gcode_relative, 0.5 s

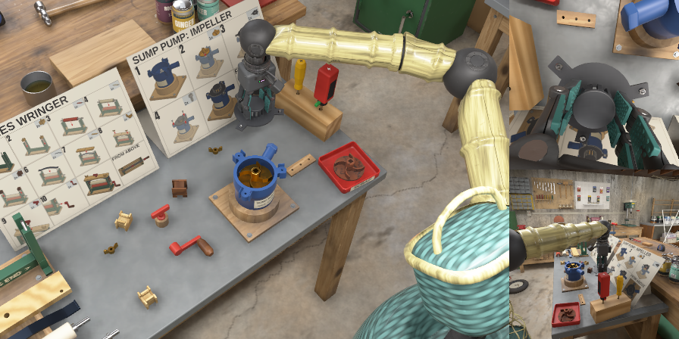R 843 -124 164, 1 0 -100, 6 100 0, 49. Base. Camera -73 480 1371, 49 -33 -80, -52 -85 3

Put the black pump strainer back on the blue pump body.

G91 G1 X-80.5 Y48.7 Z33.3 A0.4 B0.3 C5.2 S39.1
